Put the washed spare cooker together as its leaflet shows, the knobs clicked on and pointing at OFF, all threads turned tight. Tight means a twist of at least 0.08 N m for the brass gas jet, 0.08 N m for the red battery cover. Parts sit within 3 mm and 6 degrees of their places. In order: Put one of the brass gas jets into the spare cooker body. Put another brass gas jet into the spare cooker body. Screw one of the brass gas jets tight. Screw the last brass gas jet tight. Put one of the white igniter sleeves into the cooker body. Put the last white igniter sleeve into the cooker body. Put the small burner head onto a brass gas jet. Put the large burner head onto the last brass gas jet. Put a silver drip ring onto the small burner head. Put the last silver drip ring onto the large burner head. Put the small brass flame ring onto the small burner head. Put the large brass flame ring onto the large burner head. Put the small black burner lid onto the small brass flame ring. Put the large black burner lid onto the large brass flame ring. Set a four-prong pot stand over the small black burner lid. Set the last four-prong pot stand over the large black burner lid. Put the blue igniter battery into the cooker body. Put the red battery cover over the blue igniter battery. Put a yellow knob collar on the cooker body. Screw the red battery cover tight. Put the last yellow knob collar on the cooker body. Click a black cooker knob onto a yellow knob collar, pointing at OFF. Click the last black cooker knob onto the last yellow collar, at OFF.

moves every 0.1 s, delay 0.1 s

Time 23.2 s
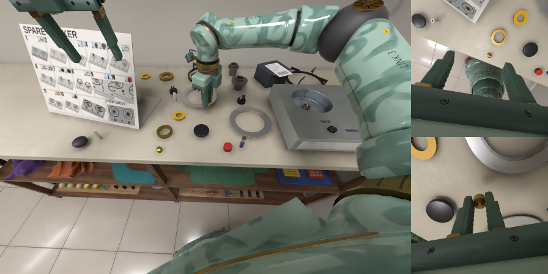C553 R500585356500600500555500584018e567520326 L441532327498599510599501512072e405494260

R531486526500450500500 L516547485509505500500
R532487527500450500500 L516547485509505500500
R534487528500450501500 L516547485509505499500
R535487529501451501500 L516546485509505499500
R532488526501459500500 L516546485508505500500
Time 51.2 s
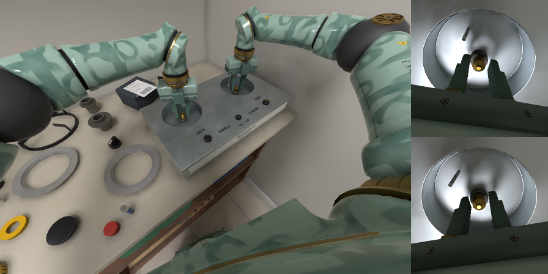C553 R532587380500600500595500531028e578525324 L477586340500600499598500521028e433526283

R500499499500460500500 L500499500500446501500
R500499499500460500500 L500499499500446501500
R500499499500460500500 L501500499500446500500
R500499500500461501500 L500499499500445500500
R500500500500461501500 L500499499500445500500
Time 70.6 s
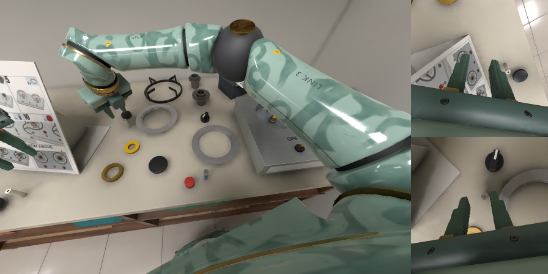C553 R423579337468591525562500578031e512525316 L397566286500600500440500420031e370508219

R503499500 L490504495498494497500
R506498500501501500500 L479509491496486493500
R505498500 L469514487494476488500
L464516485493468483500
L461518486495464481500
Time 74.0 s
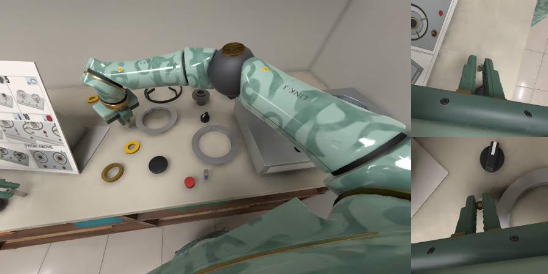C553 R423592340469591526563500578011e511533316 L371592276541591504511500401011e364528204

hold
R502486501 L502488500
R505473503 L506476501e500490499
R515465512 L519469505500502500500
R525465521 L533469509500504500500
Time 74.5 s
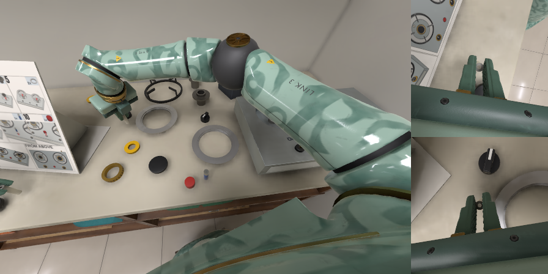C553 R424587340468591526563500578011e513530316 L372587276541591505511500401011e365527204

R532468529 L541473513500505501500
R535474532499499500500 L544477514500506500500
R537479533 L545480515500506499500
R539482534 L545481516500505499500
R539483534 L544482518500506500500e506485527
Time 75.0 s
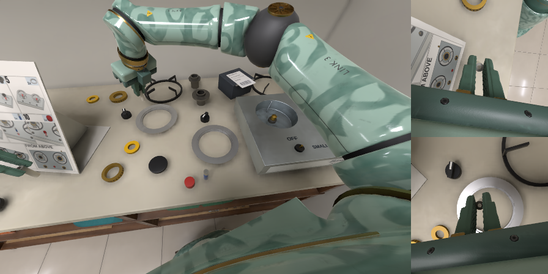C553 R442571357468591525562500579011e528521323 L395572284540591500501500400011e366521211

R539485535 L544482519500506500500e509482531
R540487535 L544482521500505499500
R540489536 L542482523500505499500
R539489536 L539481525501505499500
R538491534 L535481527501504500500
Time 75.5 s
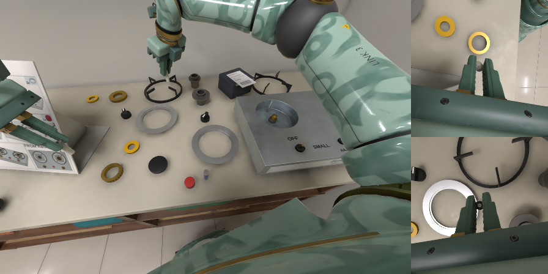C553 R464563375468592525562500579011e543518326 L418562295540591495490499400011e371512228

R532493528501500500500 L522483526501503500500
R523495520 L509487522500502500500
R512497510 L502492512
R504498503500500500500
hold
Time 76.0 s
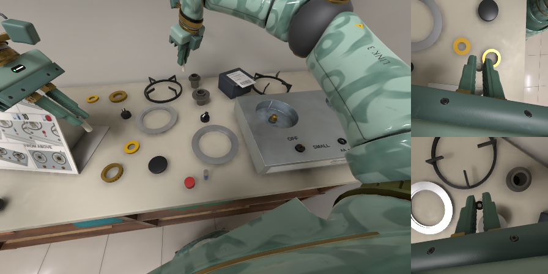C553 R476561386468591525562500579011e549518327 L427556305540591494486499401011e379507241

hold
hold
hold
L500500499
L499500499
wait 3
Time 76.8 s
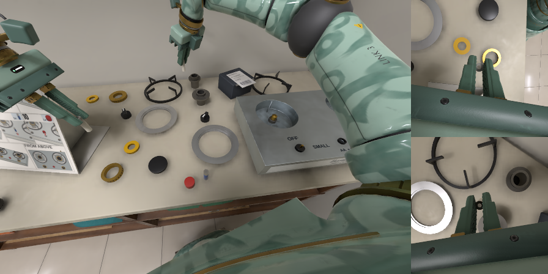C553 R476561387468591525562500579011e549518327 L426556306540591494486500401011e378507241

B500500498
B500499490
B500498479
B500497467
B501495456
B501494446
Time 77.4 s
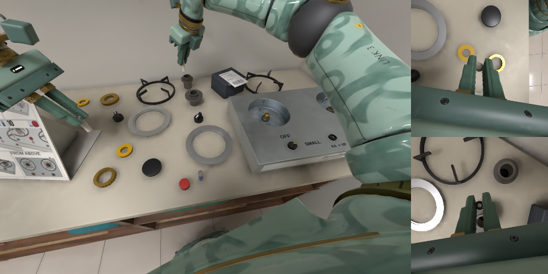C553 R476561387468592525562500579011e549518327 L426556306540591494486500401011e379507241

B501494438
B500493431
B500493426
B501492422
B501492420
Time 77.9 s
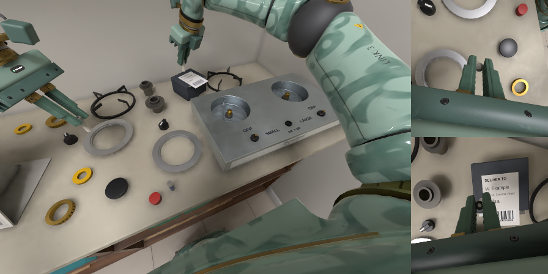C553 R476561387468591525562500579011e549518327 L426556306540591494486500401011e378507241

B500492421
B500492422
L501499498501500500500 B501492426
B501493431
B501494438
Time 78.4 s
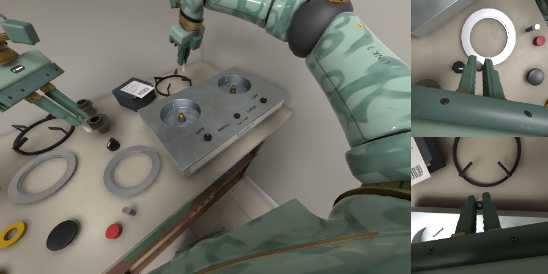C553 R476561387468591525562500579011e549518327 L426556306540592494486500401011e378507241

B500495446
B500495456
B500496467
B501498478
B500499489
